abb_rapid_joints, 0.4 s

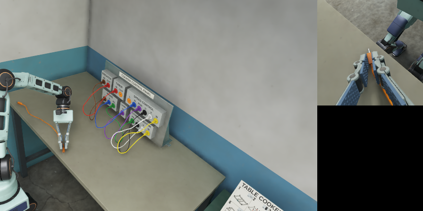R joints -63 36 -48 104 -5 84 135, 359 45 27, -36 -61 -71, -86 52 0, 10. Torso joints 150. Base. Camera -176 -845 1072, 68 47 -57, 66 -72 20
MoveAbsJ [-62.8,36.2,-48.3,103.8,-4.8,84.1,135.5], vmax, fine, tool0;
g_MoveTo 10.2;
Set_torso [150.3];
Set_base [0.0,0.0,0.0];

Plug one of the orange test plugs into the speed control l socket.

MoveAbsJ [-64.9,29.6,-50.0,103.0,-8.6,86.2,132.7], vmax, fine, tool0;
g_MoveTo 0.4;
